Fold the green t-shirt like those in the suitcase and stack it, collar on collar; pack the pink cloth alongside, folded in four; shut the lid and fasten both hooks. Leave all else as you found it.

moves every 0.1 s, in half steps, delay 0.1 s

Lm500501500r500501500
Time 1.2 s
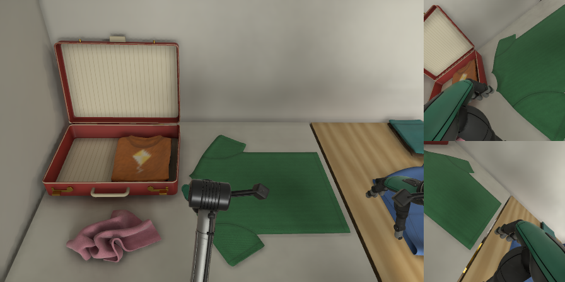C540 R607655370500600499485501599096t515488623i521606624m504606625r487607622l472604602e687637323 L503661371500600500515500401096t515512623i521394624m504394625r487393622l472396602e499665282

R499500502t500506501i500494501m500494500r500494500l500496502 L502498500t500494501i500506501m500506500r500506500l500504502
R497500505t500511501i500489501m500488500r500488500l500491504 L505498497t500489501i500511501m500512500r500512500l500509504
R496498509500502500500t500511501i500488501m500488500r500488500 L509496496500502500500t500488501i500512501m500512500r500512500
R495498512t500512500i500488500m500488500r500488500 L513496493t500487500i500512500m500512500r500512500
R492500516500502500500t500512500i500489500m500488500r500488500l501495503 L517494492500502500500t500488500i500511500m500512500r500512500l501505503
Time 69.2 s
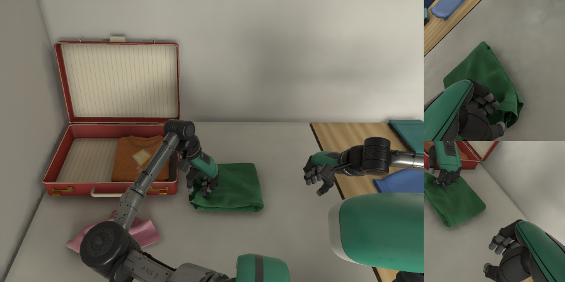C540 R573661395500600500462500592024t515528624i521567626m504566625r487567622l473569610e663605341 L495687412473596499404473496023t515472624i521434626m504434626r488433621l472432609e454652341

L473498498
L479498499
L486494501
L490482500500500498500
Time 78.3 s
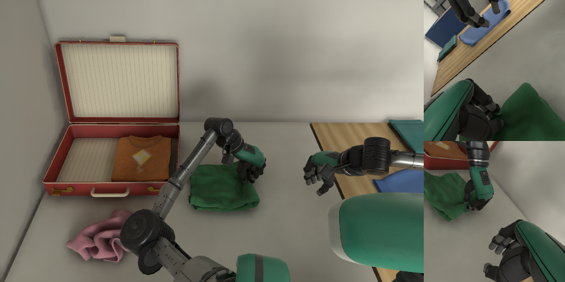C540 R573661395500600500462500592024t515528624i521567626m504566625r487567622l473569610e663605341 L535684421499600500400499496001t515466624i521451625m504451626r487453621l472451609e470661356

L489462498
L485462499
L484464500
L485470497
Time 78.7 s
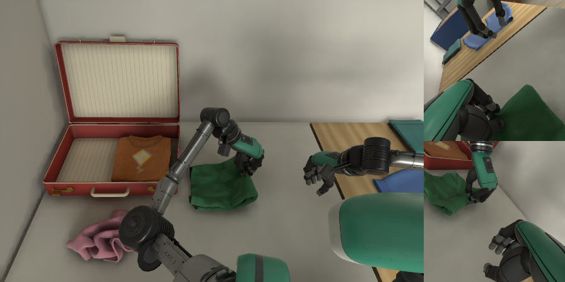C540 R573661395500600500462500592024t515528624i521567626m504566625r487567622l473569610e663605341 L532675421500600500400500496001t515466624i521451625m504451626r487453621l472451609e469658356

L489478498
L494488499
hold
hold
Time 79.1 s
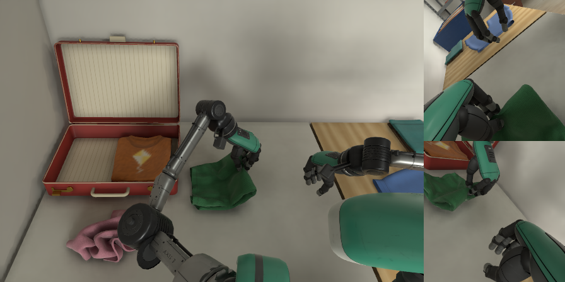C540 R573661395500600500462500592024t515528624i521567626m504566625r487567622l473569610e663605341 L530671420500600500400500496001t515466624i521451625m504451626r487453621l472451609e469656357

hold
L498496499
L496492499
L492488500
L489486498
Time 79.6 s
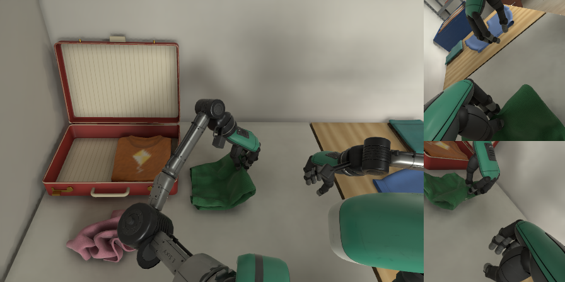C540 R573661395500600500462500592024t515528624i521567626m504566625r487567622l473569610e663605341 L529670420500600500400500496001t515466624i521451625m504451626r487453621l472451609e469656357

L489484498
L487480499
L485478499
L485476497
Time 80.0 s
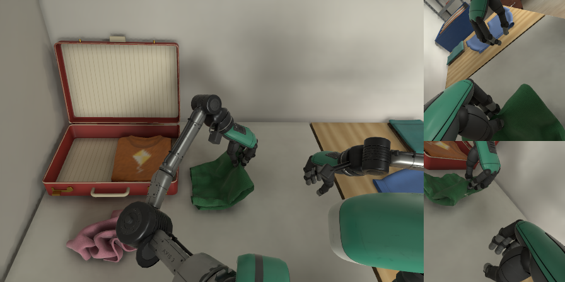C540 R573661395500600500462500592024t515528624i521567626m504566625r487567622l473569610e663605341 L526666420500600500400500496001t515466624i521451625m504451626r487453621l472451609e468655357

L483474498
L481470498
L481468498
L479466499
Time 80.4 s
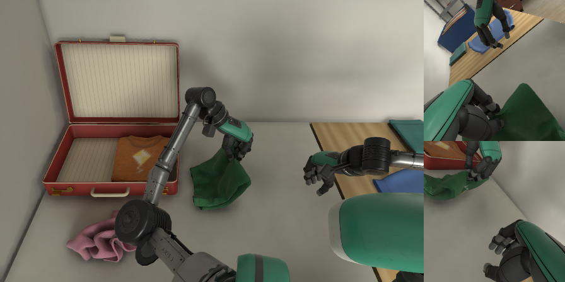C540 R573661395500600500462500592024t515528624i521567626m504566625r487567622l473569610e663605341 L523660420500600500400500496001t515466624i521451625m504451626r487453621l472451609e468652357

L477466499
L477464499e499480504
L479464499e499478502
L479464499
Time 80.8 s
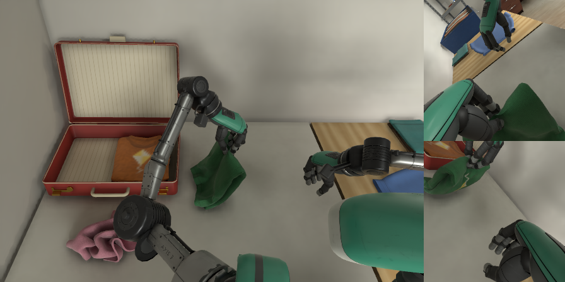C540 R573661395500600500462500592024t515528624i521567626m504566625r487567622l473569610e663605341 L518653420500600500400500496001t515466624i521451625m504451626r487453621l472451609e468649358

L477464499
L477464499
L477464499e496476501
L479464499e493470498
